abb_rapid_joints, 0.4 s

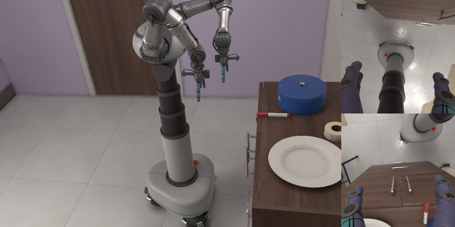R joints 168 21 -12 142 -41 -27 -69, 208 -250 684, 0 0 -100, 0 100 0, 83, tips 0 -50 96, 8 49 97, -8 49 97. L joints 111 5 58 105 106 57 0, 276 -7 622, 0 0 -100, 0 -100 0, 83, tips 0 50 96, 8 -49 97, -8 -49 97. Torso joints 360. Camera 469 -1485 1485, -25 78 -57, 97 22 -13
T_ROB_R: MoveAbsJ [167.6,21.0,-12.3,141.8,-41.1,-26.8,-69.4], vmax, fine, tool0;
T_ROB_R: g_MoveTo 83.2;
T_ROB_R: Set_thumb [0.0,-49.8,96.1];
T_ROB_R: Set_index [7.6,49.0,96.9];
T_ROB_R: Set_middle [-7.6,49.0,96.9];
T_ROB_L: MoveAbsJ [111.1,4.8,58.2,105.0,105.6,57.2,-0.4], vmax, fine, tool0;
T_ROB_L: g_MoveTo 83.2;
T_ROB_L: Set_thumb [0.0,50.0,96.0];
T_ROB_L: Set_index [7.6,-49.3,96.7];
T_ROB_L: Set_middle [-7.6,-49.3,96.7];
Set_torso [360.3];

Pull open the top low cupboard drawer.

T_ROB_R: MoveAbsJ [169.0,21.5,-12.1,141.5,-40.6,-28.6,-69.8], vmax, fine, tool0;
T_ROB_L: MoveAbsJ [112.0,5.2,58.8,105.5,106.4,57.7,-0.6], vmax, fine, tool0;
Set_torso [318.3];
